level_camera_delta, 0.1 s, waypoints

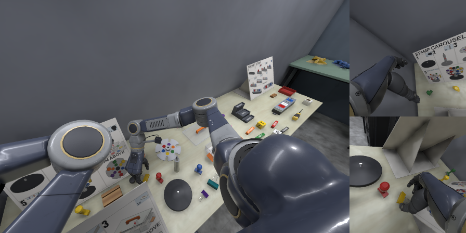R -145 616 255, 17 98 -5, -26 0 -96, 36, tips 15 12 124, 15 82 125, 6 44 74, -10 40 66, -21 39 60. L -490 294 64, -1 100 0, 81 0 -58, 96, tips 15 12 123, 21 -106 124, 4 -106 125, -13 -107 122, -28 -104 102. Base. Camera 668, 0 68 73, 100 0 0

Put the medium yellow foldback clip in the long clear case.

R502522501501501501501t499499500i499500500m500499500r500499500l500501500 L501500500500501500500 B501500500
